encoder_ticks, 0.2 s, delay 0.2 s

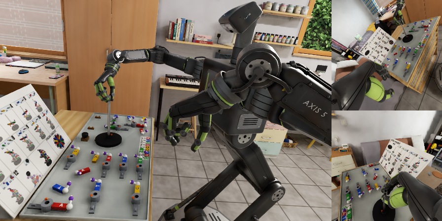R joints 100 64 -100 96 125 -49 3, 494 -209 222, -25 48 -84, 89 46 0, 4, tips 15 37 124, 24 54 126, 6 57 125, -10 40 66, -21 39 59. L joints 99 89 -71 118 112 -79 -12, 364 327 310, 0 0 -100, -70 71 0, 31, tips 15 -24 125, 24 -70 126, 6 -70 125, -10 -40 66, -21 -39 59. Torso joints 388. Base. Camera 558 697 547, -32 -87 -37, -95 30 11
3182,2781,907,3142,3465,1488,2086,4,15,37,124,24,54,126,6,57,125,-10,40,66,-21,39,59,3178,3055,1245,3385,3325,1154,1912,31,15,-24,125,24,-70,126,6,-70,125,-10,-40,66,-21,-39,59,388,0,0,2048

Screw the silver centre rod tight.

3288,2829,790,3276,3244,1611,2434,0,20,73,106,20,36,117,5,39,115,-10,40,61,-20,40,55,3179,3052,1246,3384,3325,1152,1914,31,15,-24,125,24,-70,125,6,-71,125,-10,-40,66,-22,-39,58,387,0,0,2048
